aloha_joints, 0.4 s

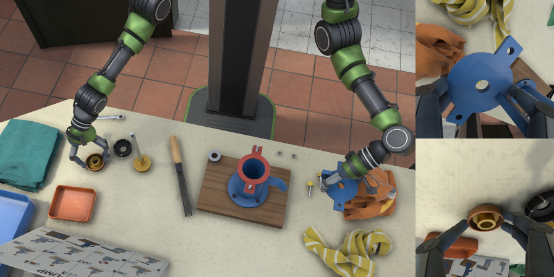R joints 27 8 61 -4 -23 -139, 549 -407 24, 34 23 -91, -56 83 0, 56, tips 0 -36 145, 12 37 146, -12 36 146. L joints 31 15 76 52 -91 89, 551 369 161, 12 -17 -98, 48 -85 20, 66, tips 0 43 143, 12 -41 145, -12 -39 145. Torso joints 831. Camera 1038 64 1277, -45 -8 -89, -18 98 1
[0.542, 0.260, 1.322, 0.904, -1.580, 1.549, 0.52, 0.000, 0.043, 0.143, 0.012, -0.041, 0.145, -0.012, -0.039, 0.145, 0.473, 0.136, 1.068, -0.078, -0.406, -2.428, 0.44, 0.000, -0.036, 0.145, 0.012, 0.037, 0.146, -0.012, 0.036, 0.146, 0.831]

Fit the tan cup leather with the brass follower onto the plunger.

[0.543, 0.257, 1.330, 0.904, -1.584, 1.553, 0.41, 0.000, 0.014, 0.137, 0.012, -0.021, 0.143, -0.012, -0.024, 0.144, 0.473, 0.049, 1.392, -0.051, -0.642, -2.458, 0.31, 0.000, -0.023, 0.143, 0.012, 0.023, 0.144, -0.012, 0.026, 0.145, 0.831]
